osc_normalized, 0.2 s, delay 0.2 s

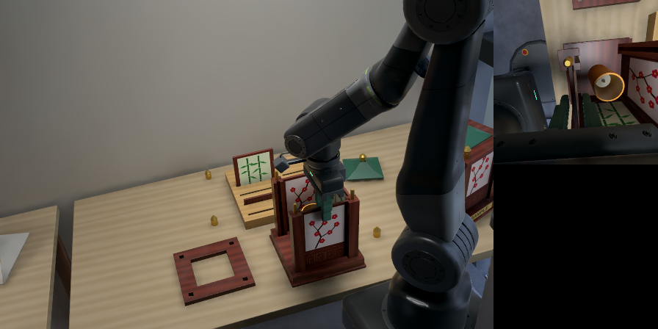R 304 100 180, 0 0 -100, 100 -6 0, 20. Camera -479 452 899, 80 -20 -56, -31 -95 -10

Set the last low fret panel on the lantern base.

[-0.005, 0.000, 0.099, 0.000, 0.000, 0.000, 0.64]
